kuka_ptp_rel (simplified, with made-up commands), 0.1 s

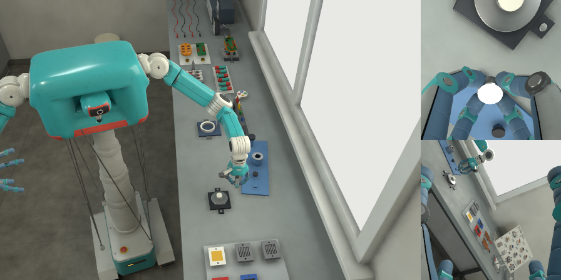R joints 11 42 17 109 126 -84 17, 376 -285 352, 11 99 -7, 94 -8 33, 126, tips 0 -73 123, 72 0 123, 0 72 123, -72 0 123. L joints 24 50 -12 83 -127 99 -105, 451 483 77, 1 0 -100, -41 -91 0, 20, tips 0 16 123, 17 0 123, 0 -17 123, -17 0 123. Torso joints 565. Base. Camera 1338 43 1240, -69 25 -68, 34 94 0

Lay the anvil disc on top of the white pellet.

R: PTP_REL {A1 -0.08, A2 -0.06, A3 -0.03, A4 -0.01, A5 -0.05, A6 -0.02, A7 -0.11}
L: PTP_REL {A1 0.76, A2 -1.44, A3 -1.55, A4 1.31, A5 -0.68, A6 0.46, A7 2.62}
L: GRIP(5.0)
SET_torso({t1 0.9})
